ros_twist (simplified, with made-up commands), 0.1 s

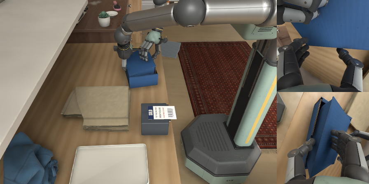R 539 -24 103, 30 36 -88, 75 48 45, 42, tips 0 -31 145, 23 30 146, 0 30 147, -23 29 146. L 661 -20 96, -2 -52 -86, 14 85 -51, 79, tips 0 49 145, 23 -47 147, 0 -47 147, -23 -47 147. Base. Camera 621 1012 721, -2 -77 -64, -100 3 -1

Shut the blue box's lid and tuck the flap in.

right_twist: {linear: {x: -0.027, y: -0.017, z: -0.020}, angular: {x: -0.05, y: 0.00, z: 0.14}}
right_gripper: {position: 0.040}
right_thumb: {thumb_x: 0.000, thumb_y: -0.023, thumb_z: 0.006}
right_index: {index_x: 0.000, index_y: 0.009, index_z: 0.007}
right_middle: {middle_x: 0.000, middle_y: 0.011, middle_z: 0.004}
right_ring: {ring_x: 0.000, ring_y: 0.015, ring_z: 0.003}
left_twist: {linear: {x: -0.012, y: 0.140, z: 0.101}, angular: {x: -0.13, y: 0.00, z: 0.15}}
left_gripper: {position: 0.062}
left_thumb: {thumb_x: 0.000, thumb_y: -0.032, thumb_z: 0.000}
left_index: {index_x: 0.000, index_y: 0.034, index_z: 0.000}
left_middle: {middle_x: 0.000, middle_y: 0.035, middle_z: 0.000}
left_ring: {ring_x: 0.000, ring_y: 0.035, ring_z: 0.000}
cmd_vel: {linear: {x: 0.000, y: 0.000}, angular: {z: 0.00}}
